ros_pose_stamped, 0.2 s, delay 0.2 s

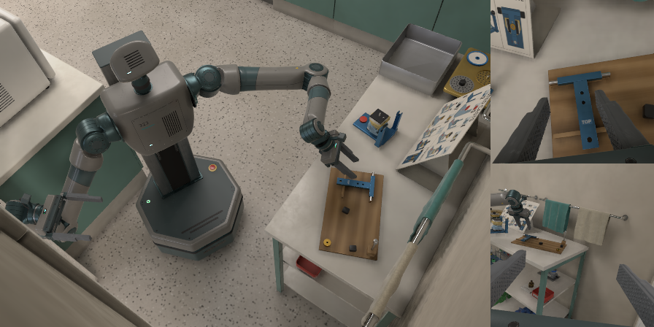R 392 -351 297, 56 82 -8, 83 -56 3, 128. L 614 557 116, 44 47 -76, 73 -69 0, 64. Base. Camera 1214 -121 1551, -49 20 -85, 49 87 -8
right_pose: {position: {x: 0.3925, y: -0.3507, z: 0.2970}, orientation: {x: -0.645, y: -0.353, z: -0.604, w: 0.307}}
right_gripper: {position: 0.1280}
left_pose: {position: {x: 0.6145, y: 0.5567, z: 0.1156}, orientation: {x: -0.862, y: -0.371, z: -0.316, w: 0.137}}
left_gripper: {position: 0.0641}
base: {forward: 0.0000, left: 0.0000, turn_left: 0.000}

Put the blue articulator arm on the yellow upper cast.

right_pose: {position: {x: 0.3917, y: -0.3506, z: 0.2973}, orientation: {x: -0.645, y: -0.354, z: -0.604, w: 0.307}}
left_pose: {position: {x: 0.6368, y: 0.5552, z: 0.0949}, orientation: {x: -0.858, y: -0.377, z: -0.319, w: 0.140}}
